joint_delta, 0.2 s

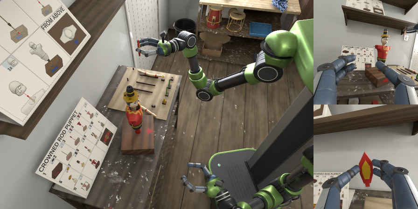R joints 33 35 126 59 -80 74, 646 -427 1225, 96 -26 -1, -26 -97 0, 26, tips 0 -21 145, 12 22 146, -12 22 147. L joints 17 -6 125 99 -88 22, 521 130 997, 80 -56 20, -57 -82 1, 46, tips 0 32 146, 12 -31 147, -12 -31 146. Torso joints 457. Base. Camera 662 423 1877, -6 -60 -80, -99 14 -4

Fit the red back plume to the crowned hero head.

R413508480431526504485t500512496i500490497m500489497 L500500500500499500501t500500499i500500500m500500500 B500500500
